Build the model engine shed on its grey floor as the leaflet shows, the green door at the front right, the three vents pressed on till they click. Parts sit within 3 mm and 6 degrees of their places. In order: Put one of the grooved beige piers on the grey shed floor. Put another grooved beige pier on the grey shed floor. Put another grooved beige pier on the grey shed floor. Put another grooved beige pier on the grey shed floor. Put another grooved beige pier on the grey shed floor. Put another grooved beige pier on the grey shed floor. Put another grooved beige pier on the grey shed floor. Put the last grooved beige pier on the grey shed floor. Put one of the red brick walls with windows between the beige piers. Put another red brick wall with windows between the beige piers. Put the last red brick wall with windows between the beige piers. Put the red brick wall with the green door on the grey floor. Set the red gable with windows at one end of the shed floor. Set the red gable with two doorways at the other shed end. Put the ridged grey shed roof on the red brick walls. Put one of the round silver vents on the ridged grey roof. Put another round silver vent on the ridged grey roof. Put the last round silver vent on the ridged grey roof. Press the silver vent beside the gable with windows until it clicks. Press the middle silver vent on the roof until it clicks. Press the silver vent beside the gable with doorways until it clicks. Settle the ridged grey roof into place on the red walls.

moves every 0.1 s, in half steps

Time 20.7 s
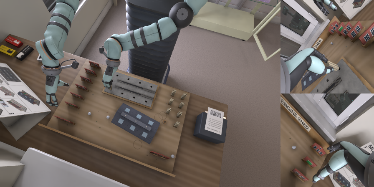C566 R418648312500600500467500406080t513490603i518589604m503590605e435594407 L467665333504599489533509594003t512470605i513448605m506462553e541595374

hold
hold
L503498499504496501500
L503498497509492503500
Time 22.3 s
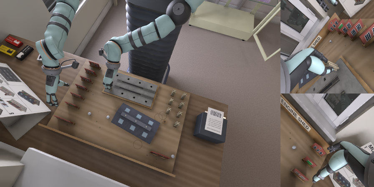C566 R418648312500600500467500406080t513490603i518589604m503590605e435594407 L467668333503600493530506595003t512470604i513448605m506462553e538591374

L504496501t500501500i500501500
Li500499500
Lt500501500i500498500
Lt500502500i500497500
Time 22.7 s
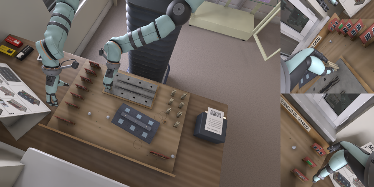C566 R418648312500600500467500406080t513490603i518589604m503590605e435594407 L467668333503600493530506595005t512472605i513446605m506462553e538591374

L502490501t500503500i500497500
L502468501t500510500i500492500m500501503
L506448500m500500505e525490462
L516452497t501508500i500495500m500500505
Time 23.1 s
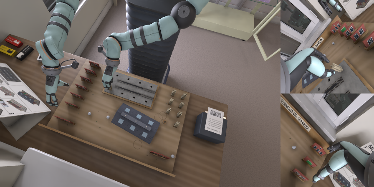C566 R418648312501600500467500406080t513490603i518589604m503590605e435594407 L467661332503600493530506595017t512480605i513439605m506463556e541590369

L529468490502500501500m500500505
L555482478t500502500m500500504
L580492468502502501500m500501504
L595498463e593504456
